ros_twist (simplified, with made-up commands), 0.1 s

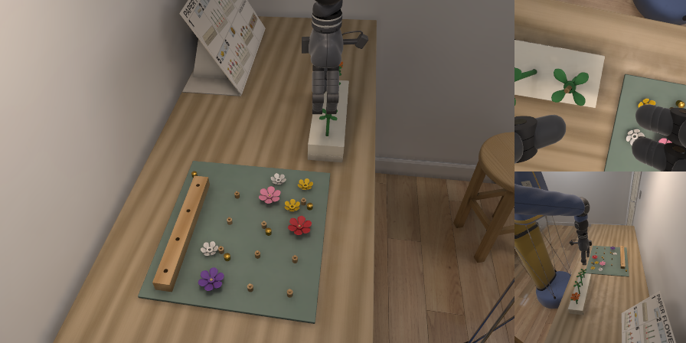R 645 -242 197, -1 1 -100, -32 95 1, 57, tips 0 -40 166, 15 39 167, -15 39 167. Base. Camera 427 575 817, 31 -63 -71, -92 -38 -6

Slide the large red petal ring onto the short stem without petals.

twist: {linear: {x: -0.013, y: 0.081, z: -0.034}, angular: {x: -0.01, y: 0.02, z: 0.63}}
gripper: {position: 0.057}
thumb: {thumb_x: 0.000, thumb_y: 0.000, thumb_z: 0.000}
index: {index_x: 0.000, index_y: 0.000, index_z: 0.000}
middle: {middle_x: 0.000, middle_y: 0.000, middle_z: 0.000}
cmd_vel: {linear: {x: 0.000, y: 0.000}, angular: {z: 0.00}}
